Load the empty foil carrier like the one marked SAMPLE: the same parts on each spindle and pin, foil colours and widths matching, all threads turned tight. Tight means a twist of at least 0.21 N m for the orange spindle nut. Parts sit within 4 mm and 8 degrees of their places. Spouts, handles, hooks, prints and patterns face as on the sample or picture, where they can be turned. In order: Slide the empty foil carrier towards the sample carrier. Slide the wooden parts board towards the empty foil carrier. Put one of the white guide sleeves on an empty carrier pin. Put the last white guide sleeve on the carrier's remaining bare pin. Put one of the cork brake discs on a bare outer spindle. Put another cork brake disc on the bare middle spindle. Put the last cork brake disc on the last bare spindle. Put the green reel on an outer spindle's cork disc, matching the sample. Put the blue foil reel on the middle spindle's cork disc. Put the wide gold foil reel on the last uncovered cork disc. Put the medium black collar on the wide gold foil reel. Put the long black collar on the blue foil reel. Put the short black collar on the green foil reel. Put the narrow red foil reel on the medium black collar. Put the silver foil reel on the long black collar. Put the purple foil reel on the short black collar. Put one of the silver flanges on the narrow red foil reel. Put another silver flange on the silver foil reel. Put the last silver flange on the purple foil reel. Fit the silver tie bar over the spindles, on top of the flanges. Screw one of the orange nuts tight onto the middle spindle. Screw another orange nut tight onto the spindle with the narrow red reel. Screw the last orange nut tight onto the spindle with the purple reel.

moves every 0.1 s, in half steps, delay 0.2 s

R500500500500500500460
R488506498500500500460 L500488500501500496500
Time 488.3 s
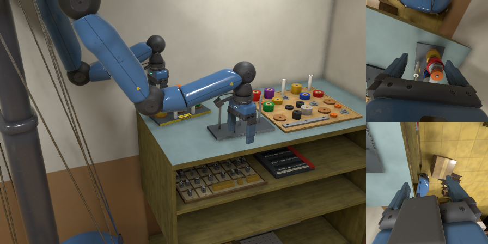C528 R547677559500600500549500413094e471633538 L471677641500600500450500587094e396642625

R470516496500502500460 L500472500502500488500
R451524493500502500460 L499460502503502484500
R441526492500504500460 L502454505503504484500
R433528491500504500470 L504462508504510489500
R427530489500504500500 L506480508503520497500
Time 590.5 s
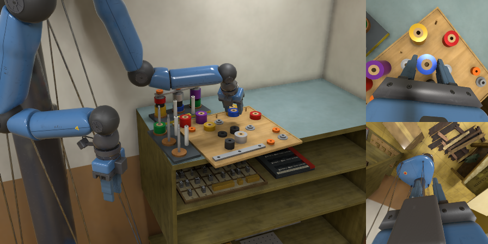C528 R449677475500600500466500406030e375628502 L546685632521588543590499457048e453634597

L430444455502508501500
L426446454501508503500
L425452451499508502500
L423458451500508500500
L419470450500510500500
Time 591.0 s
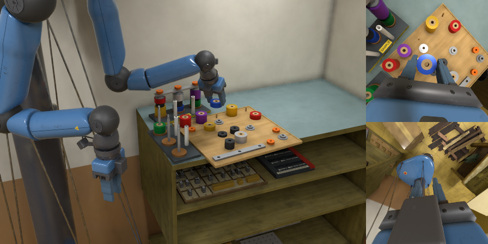C528 R449677475500600500466500406030e375628502 L527670620524588542587500450048e433636594

L416482447499510502500
L416494447499508502500
L414500446499508502500
L416504447498508499500
L421506450498506499500
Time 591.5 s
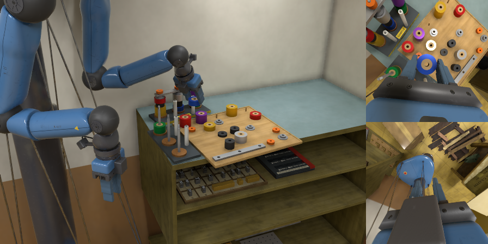C528 R449677475500600500466500406030e375628502 L505664606527588540582500443048e411634600

L433506458499504502500
L448506465499504502500
L464506476
L478504485
L490502493
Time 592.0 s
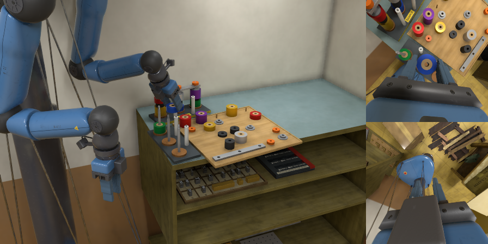C528 R449677475500600500466500406030e375628502 L486665594529588538579500439048e402629613

hold
hold
hold
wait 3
L499508497
L499516496
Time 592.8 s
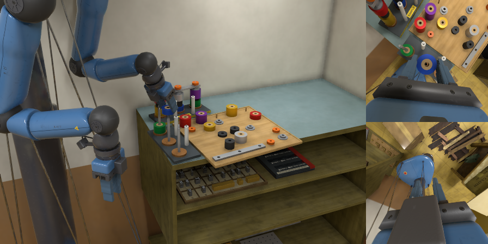C528 R449677475500600500466500406030e375628502 L484665593529588538579500439048e403629615

L499524497
L500530500
L500544500
L500556500
L500570500
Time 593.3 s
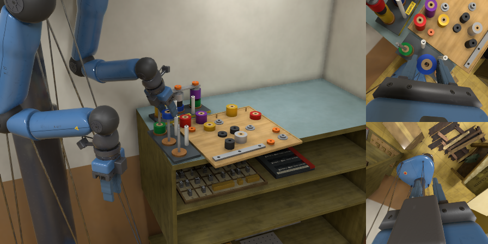C528 R449677475500600500466500406030e375628502 L484672592529588538579500439048e402629616

L500578500
L500572500
L500558500
L500540500
L500526500500500500513
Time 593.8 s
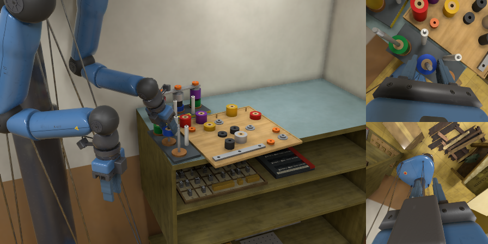C528 R449677475500600500466500406030e375628502 L484691592529588538579500439048e403629615

L500512500
hold
hold
hold
hold
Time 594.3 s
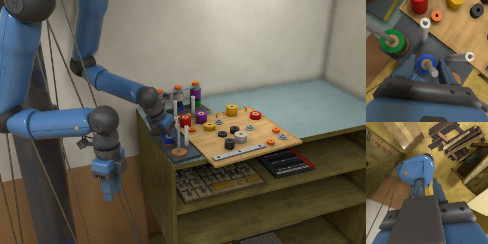C528 R449677475500600500466500406030e375628502 L485696592529588538579500439061e403629615

L501482503
L508460507
L521440519500502500500
L535426534
L546420546500502500500
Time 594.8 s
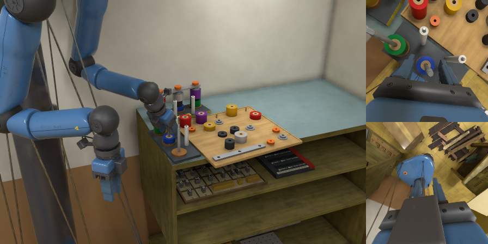C528 R449677475500600500466500406030e375628502 L487688594529588538579500439061e401629613

L555424551501504498500
L563436560501504498500
L571452566502504501500
L576472572502504501500
L579490575500506500500
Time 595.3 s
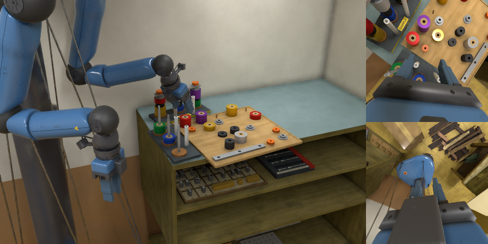C528 R449677475500600500466500406030e375628502 L502670609530588536577500436061e407633597

L579504575
L580512573503504499500
L576524572503506499500
L575532569
L575540568500504500500
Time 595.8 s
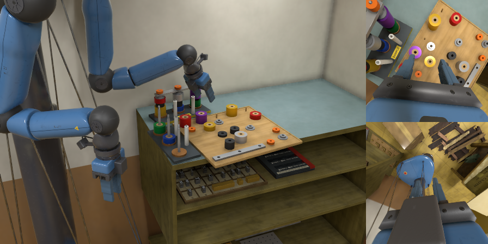C528 R449677475500600500466500406030e375628502 L524671630532588535574500433061e428636594

L573546567500504500500
L572548564500504500500
L569546561501504498500
L559542552501504498500
L546534540
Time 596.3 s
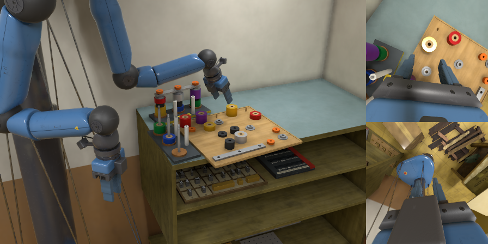C528 R449677475500600500466500406030e375628502 L543682649533588534571500430061e449635601

L531522527
L519514514
L509506505
hold
L501500498
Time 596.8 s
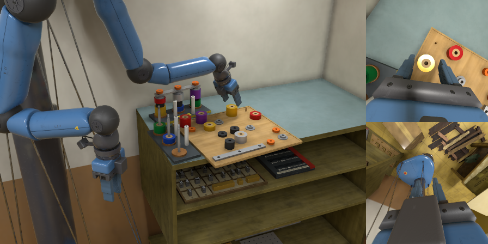C528 R449677475500600500466500406030e375628502 L551688656534588534571500429061e458632605

hold
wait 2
L500518500
L502534501499502502500
L502532501
L500524500
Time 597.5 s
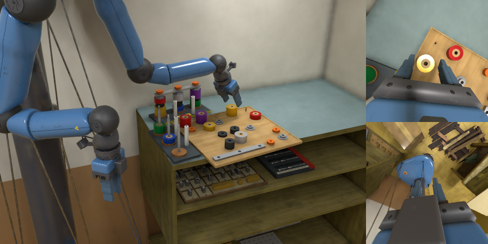C528 R449677475500600500466500406030e375628502 L551691656534588534571500429061e458632605

L498514499
L498504499
hold
L498500499500500500482
hold
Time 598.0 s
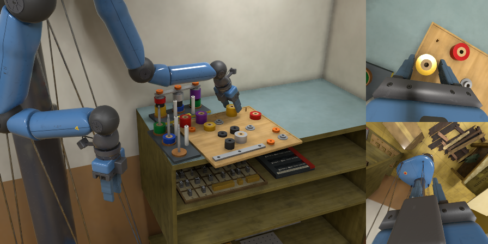C528 R449677475500600500466500406030e375628502 L551695656534588533570500429061e459632606

hold
hold
hold
hold
hold
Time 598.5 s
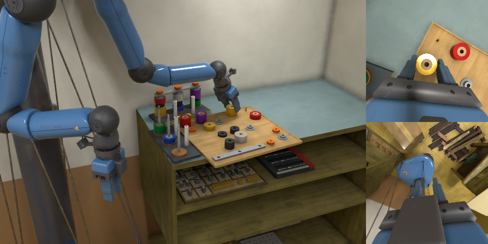C528 R449677475500600500466500406030e375628502 L551695656534588533570500429048e459632606

hold
L496486492500500500493
L488470484500500500504
L477456466501502498500
L464448447500504500500
L458444434500506500500
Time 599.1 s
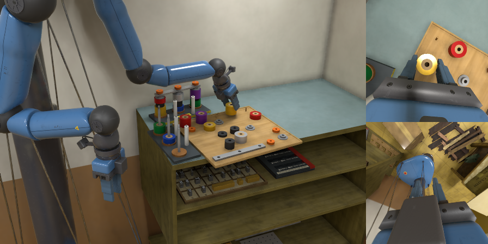C528 R450677475500600500466500406030e375628502 L549690652534588533570500428048e454633603

L454442431500506500500
L453444429500506500500
L452446426500506500500
L452448426500508500500
L452450426500508500500
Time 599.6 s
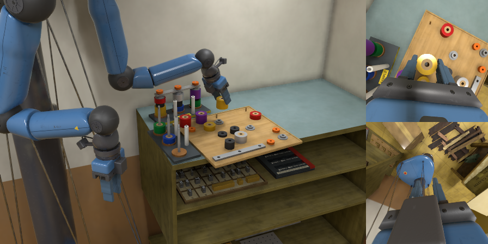C528 R449677475500600500466500406030e375628502 L536674633536588532566500424048e438636596

L451454424500508500500
L449458421499508502500
L448464419499508502500
L446472418500508500500
L445484416500508500500
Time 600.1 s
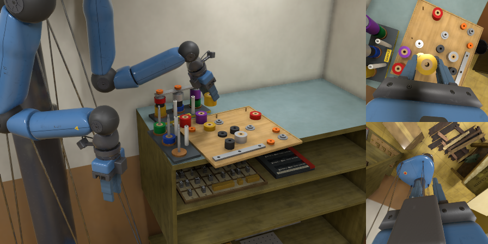C528 R449677475500600500466500406030e375628502 L522662612538588529560500420048e424636594

L445494416498508499500
L443500415498508499500
L443504413499508502500
L447506416499508502500
L449506421
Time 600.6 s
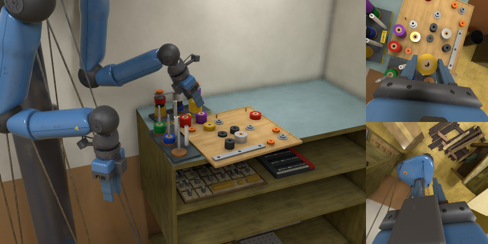C528 R449677475500600500466500406030e375628502 L507660589541587526554500416048e413634602

L456508432500504500500
L465506445500504500500
L477504461
L484502476497502501500
L493502487
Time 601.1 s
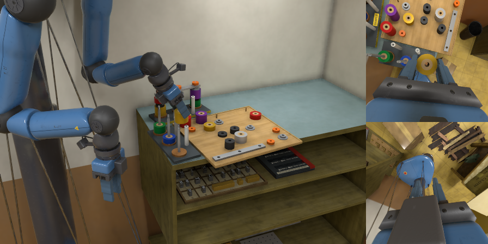C528 R449677475500600500466500406030e375628502 L496662573542587525551501414048e415633610

hold
hold
hold
L500498500
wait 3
L497508501
L495516503
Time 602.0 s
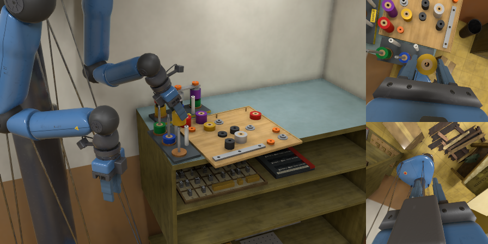C528 R449677475500600500466500406030e375628502 L495662571542588524550500413048e416633610

L497522501
L499530502
L499546502
L500562500
L500572500
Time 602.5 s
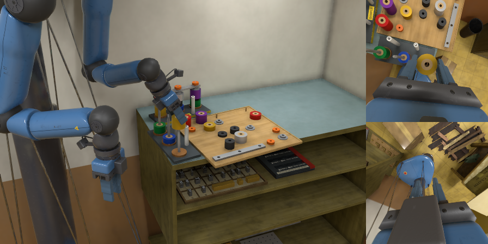C528 R449677475500600500466500406030e375628502 L495668572542588524550500414048e414633612

L500574500
L497568501
L497556501
L500538500
L500524500500500500513
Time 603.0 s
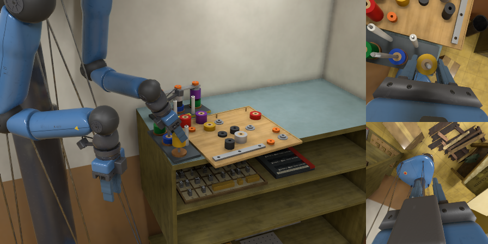C528 R449677475500600500466500406030e375628502 L495687572542588524550500414048e413632613

L500510500
hold
hold
hold
L500500500
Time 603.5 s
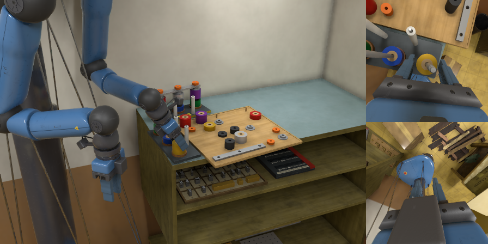C528 R449677475500600500466500406030e375628502 L495692572542588524550500413061e413632613

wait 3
L501482503502500501488
L506462506
L526446519
L544436533500502500500
L561438546500504500500
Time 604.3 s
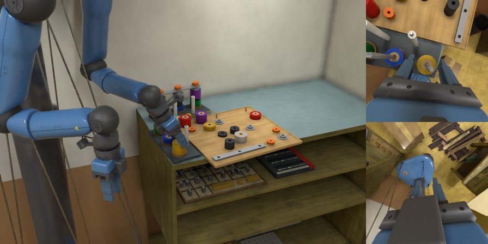C528 R449677475500600500466500406030e375628502 L496686573541588525550501413061e412632612

L571450554500506500500
L578472558500506500500
L583490562501506498500
L585504564501506498500
L585514564502506501500
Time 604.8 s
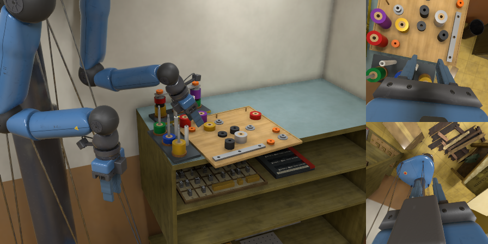C528 R449677475500600500466500406030e375628502 L514674587542588522546500411049e417635599

L581530561502506501500
L576542557501506498500
L573546554501506498500
L569546553
L560540544500504500500
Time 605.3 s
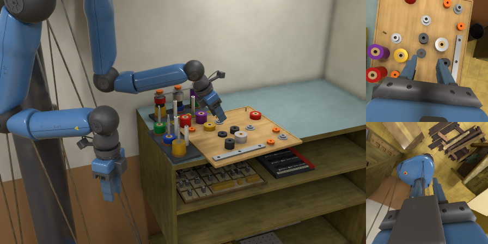C528 R449677475500600500466500406030e375628502 L537681604544588520541500409049e433636594

L547534536
L533524523
L519514514
L509504505
L502502501
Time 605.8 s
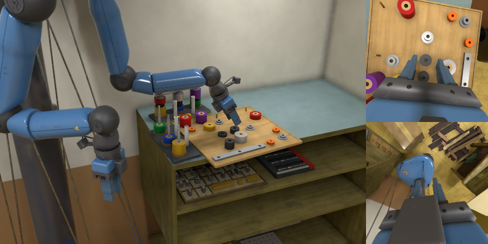C528 R449677475500600500466500406030e375628502 L550690614544588519539500408049e445636596

hold
hold
hold
L500512500500502500500
L500524500
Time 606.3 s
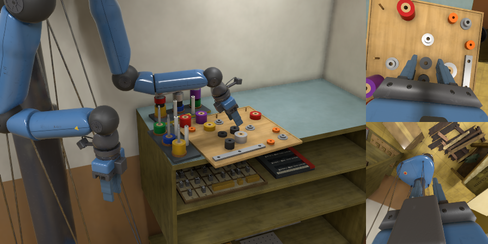C528 R449677475500600500466500406030e375628502 L550690614544588519539500408049e445635596

L502532501
L503532499
L500526500
L500516500
L500508500
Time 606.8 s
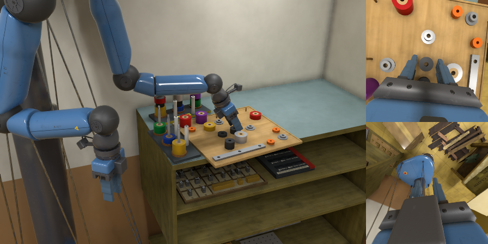C528 R449677475500600500466500406030e375628502 L551698614544588518538500407049e446635596

hold
hold
L500498500500500500482
hold
L500500500
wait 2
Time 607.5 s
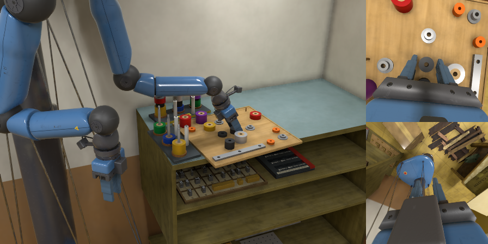C528 R449677475500600500466500406030e375628502 L551699614544588518538500407038e446635596

hold
L500500500500500500492
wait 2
L493484496
L483466488498500499500
L468448475499498497500
L451434464
L442428457500496500500
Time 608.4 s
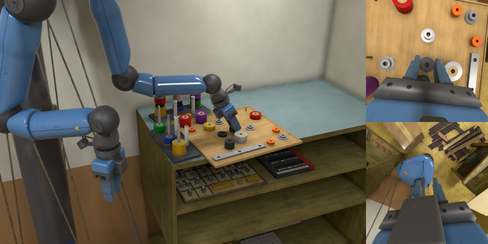C528 R450677475500600500466500406030e375628502 L548694613544588518538500408037e441636595

L437426453499494502500
L435428452499494502500
L433432452500494500500
L430438449500494500500
L427446444499494502500
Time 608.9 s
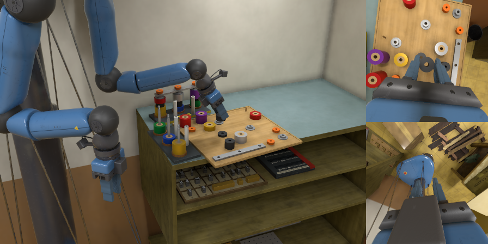C528 R449677475500600500466500406030e375628502 L532674600544588520542499409037e426636595

L422464440499494502500
L417482438500494500500
L417496438500494500500
L420504439499496502500
L431506447499496502500
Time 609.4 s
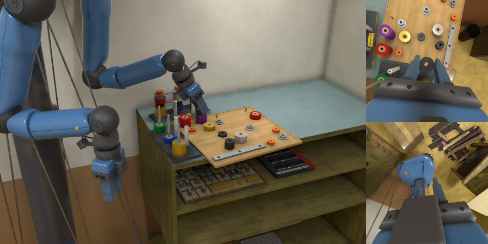C528 R449677475500600500466500406030e375628502 L511664584543587523547499412037e414634603

L444506457
L461506469
L475506480
hold
hold
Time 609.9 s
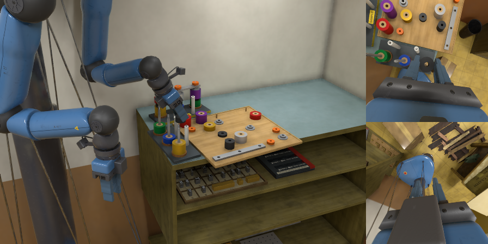C528 R449677475500600500466500406030e375628502 L495665573542588524549500413037e414633612

L500500500
hold
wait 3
L501506498
L501516496
L501524498
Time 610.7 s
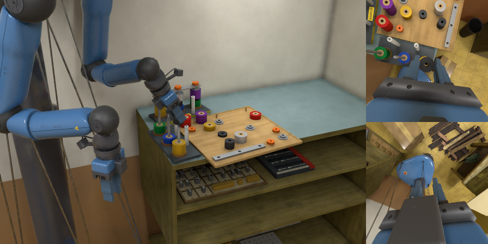C528 R449677475500600500466500406030e375628502 L495666572542588524549500413037e414633612

L500530500
L500542500
L500554500
L500556500
L500552500
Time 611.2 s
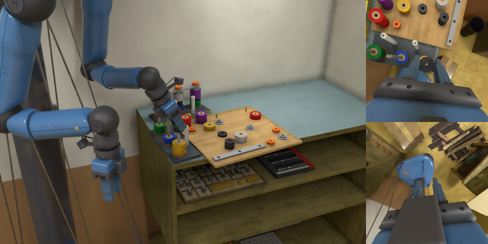C528 R449677475500600500466500406030e375628502 L495676572542588524549500413037e413632613

L500538500
L500522500500500500512
L498510499
hold
hold
